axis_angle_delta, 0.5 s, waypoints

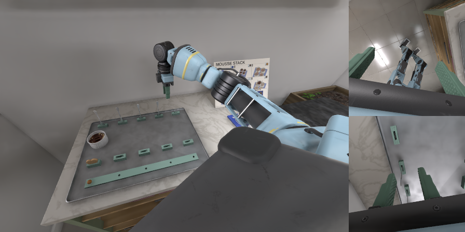R 615 -383 184, -1 0 -100, -93 37 1, 40. L 303 332 335, -1 0 -100, 49 -87 -1, 110. Base. Head -39 42. Camera 149 -53 537, 57 -47 -67, -64 -77 0

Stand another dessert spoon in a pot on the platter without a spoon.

right position: 4.2 3.6 -3.3; rotation: -0.01 -0.23 -0.97 3.1
left position: 0.0 0.0 0.0; rotation: -0.85 -0.52 0.11 0.1
